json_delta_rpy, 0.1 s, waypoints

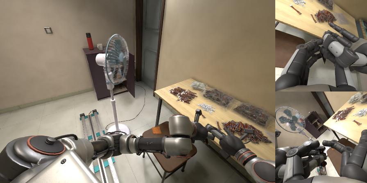R 620 -27 942, 64 75 -13, 59 -60 -54, 6, tips 0 -13 129, 23 102 129, 0 11 131, -23 102 130. L 587 -24 912, 66 -47 -59, -30 -88 36, 0, tips 0 5 143, 23 -1 145, 0 -8 147, -23 1 145. Base. Camera 122 53 1384, 67 49 -55, 59 -81 0

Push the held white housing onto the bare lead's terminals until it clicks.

{"right": {"position": {"x": -2.8, "y": 0.4, "z": -7.7}, "rotation": {"roll": 0.1, "pitch": 0.1, "yaw": 0.0}, "grip": 0.03, "thumb": {"thumb_x": 0.0, "thumb_y": 1.0, "thumb_z": -0.1}, "index": {"index_x": 0.0, "index_y": 0.7, "index_z": -0.5}, "middle": {"middle_x": 0.0, "middle_y": -0.2, "middle_z": -0.1}, "ring": {"ring_x": 0.0, "ring_y": 1.7, "ring_z": -1.7}}, "left": {"position": {"x": 0.5, "y": -0.9, "z": 2.0}, "rotation": {"roll": -0.1, "pitch": -0.2, "yaw": 0.0}, "thumb": {"thumb_x": 0.0, "thumb_y": -19.6, "thumb_z": -11.6}, "index": {"index_x": 0.0, "index_y": 5.7, "index_z": -2.7}, "middle": {"middle_x": 0.0, "middle_y": 29.0, "middle_z": -18.0}, "ring": {"ring_x": 0.0, "ring_y": 3.3, "ring_z": -1.7}}, "base": {"forward": 0.0, "left": 0.3, "turn_left": 0.0}}
